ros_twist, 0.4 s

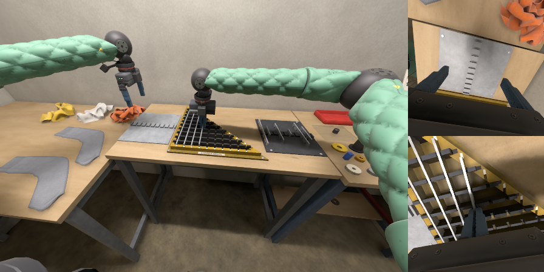R 684 76 42, 0 0 -100, 0 -100 0, 3. L 716 393 148, 0 0 -100, 100 0 0, 110. Base. Head 6 39. Camera 148 13 414, 77 8 -63, 11 -99 0

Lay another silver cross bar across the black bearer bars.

right_twist: {linear: {x: 0.000, y: -0.001, z: -0.019}, angular: {x: 0.00, y: 0.00, z: 0.00}}
right_gripper: {position: 0.000}
left_twist: {linear: {x: -0.001, y: 0.000, z: 0.001}, angular: {x: 0.00, y: 0.00, z: 0.00}}
left_gripper: {position: 0.110}
cmd_vel: {linear: {x: 0.000, y: 0.000}, angular: {z: 0.000}}
head: {pan: 0.00, tilt: 0.00}
